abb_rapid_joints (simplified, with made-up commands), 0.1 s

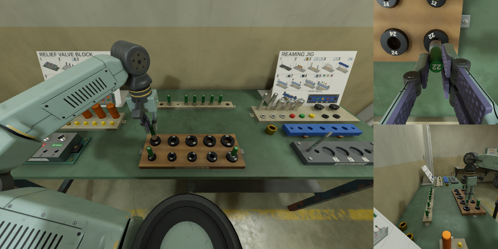R joints -87 107 66 120 63 101 140, 567 139 121, 0 0 -100, 0 100 0, 15. Torso joints 584. Base. Head 0 46. Camera 237 0 475, 69 0 -72, 0 -100 0
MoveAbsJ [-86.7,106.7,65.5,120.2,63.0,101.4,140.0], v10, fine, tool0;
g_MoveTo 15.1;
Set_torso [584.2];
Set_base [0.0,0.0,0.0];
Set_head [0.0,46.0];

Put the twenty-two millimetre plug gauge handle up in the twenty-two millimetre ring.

MoveAbsJ [-86.7,106.2,66.0,120.7,63.6,101.1,139.9], v20, fine, tool0;
g_MoveTo 8.2;
